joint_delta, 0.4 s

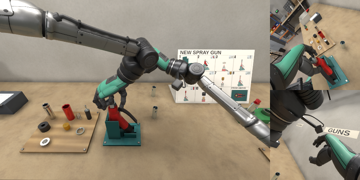R joints 65 35 -43 91 123 -26 -59, 647 3 1012, 42 76 -49, 25 43 87, 45, tips 15 17 124, 23 77 125, 6 77 125, -10 40 66, -22 39 59. L joints 138 9 -123 89 111 -101 154, 510 80 914, 0 0 -100, -1 -100 0, 45, tips 14 -16 124, 24 -75 125, 6 -77 125, -10 -40 60, -22 -40 54. Torso joints 155. Base. Head 0 22. Camera 201 0 1209, 81 0 -59, 0 -100 0

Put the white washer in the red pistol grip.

R500500500500500500500501t500500500i500500500m500500500r500500501l501500500 L525511518493511468480501t500500500i500499500m500499500r500500503l501502504 B500500500
